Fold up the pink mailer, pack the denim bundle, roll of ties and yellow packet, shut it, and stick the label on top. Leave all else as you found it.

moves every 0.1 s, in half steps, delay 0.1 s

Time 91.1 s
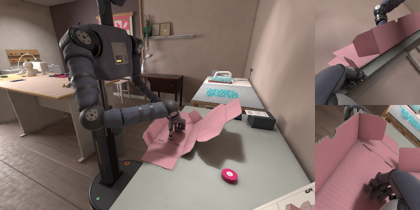C521 R523606417501600500543500590071t516502624i521591625m504585624r488590622l472592608e442557367 L525626495527565429477576560096t515512623i522394624m504394625r487394621l471395602e453562559

L513460494507500505500r500499500
L506454496505500504500
L504452495506498502500
L501448490e482476528
L498446482502500501500m499497499e483478524
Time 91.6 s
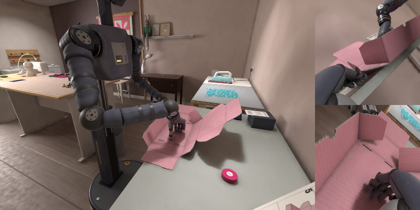C521 R523606417501600500543500590071t516502624i521591625m504585624r488590622l472592608e442557367 L526615494526569433475572565096t515512623i522394624m505396626r487393621l471395602e452556567

L494446475e486480521
L492450468m499496499e488482517
L488454462
L485458457
L487476483501500503500
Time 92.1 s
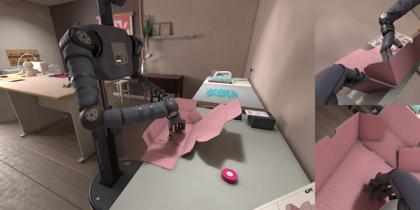C521 R523606417501600500543500590071t516502624i521591625m504585624r488590622l472592608e442557367 L523601487526570433475572565096t515512623i521395624m503393625r487393621l471395602e448551572

L492506529505502504500m501498500
L498528567509502503500m501499500
L506530580513502505500
L517518584517500506500m500501500
L531504589520496509500
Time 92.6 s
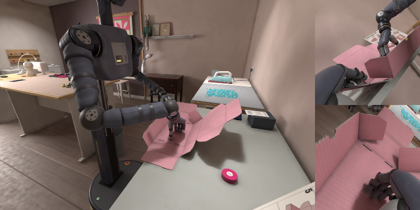C521 R523606417501600500543500590071t516502624i521591625m504585624r488590622l472592608e442557367 L521603500523575438474566571096t515512623i521394624m504392625r487393621l471395602e447545577

L552494577522494510500
L575492553526494511500e563456537
L592496521526494511500e592462528
L604498494524494510500m500501500e617462517
L585498487519496507500e599468507
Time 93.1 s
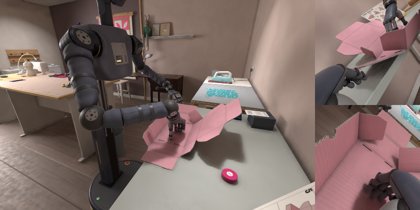C521 R523606417501600500543500590071t516502624i521591625m504585624r488590622l472592608e442557367 L537603515518588457465547581096t515512623i521394624m504393625r487393621l471395602e461533588

L545500492511498504500e550484503
Le510496501
hold
hold
hold
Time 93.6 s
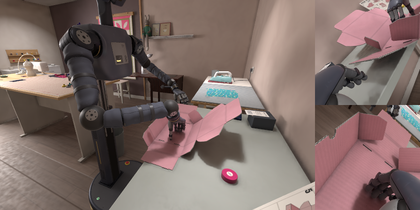C521 R523606417501600500543500590071t516502624i521591625m504585624r488590622l472592608e442557367 L545602514516592463463540584096t515512623i521394624m504394625r487393621l471395602e474528589

hold
hold
hold
L501502466
L496500439500498500500
L490496431
